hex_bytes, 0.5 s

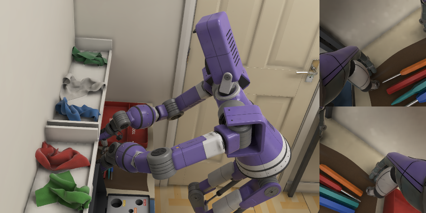R -180 1289 1344, -1 100 0, -100 -1 -2, 22, tips 15 29 124, 21 66 125, 4 65 125, -12 65 121. L -177 1289 1163, -1 100 0, 100 1 2, 20, tips 15 -29 124, 21 -64 126, 4 -64 125, -12 -65 122. Base. Camera 1305, 6 59 80, 100 -9 0

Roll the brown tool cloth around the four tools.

7F87C7801800800800EF17FD84B80780079D8008007A38018007938018008327FC800800800F698037AE8018008797F7801874801800877801800800800
